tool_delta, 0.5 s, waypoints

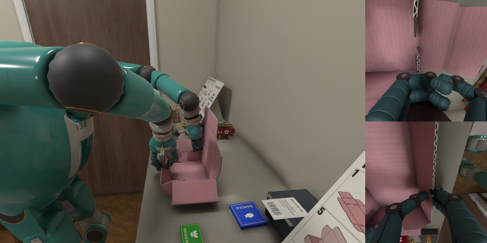R -73 382 598, -2 95 30, -99 1 -10, 0, tips 0 -7 144, 12 5 147, -12 8 146. L 56 386 708, 15 97 19, -10 -18 98, 0, tips 0 31 129, 12 22 95, -12 22 93. Base. Camera 425, -1 33 94, 100 2 0

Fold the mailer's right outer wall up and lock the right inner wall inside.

R502502503499500501500t500519491i500478487m500467476 L514499508499501500500t500500500i500499502m500500500 B500500500
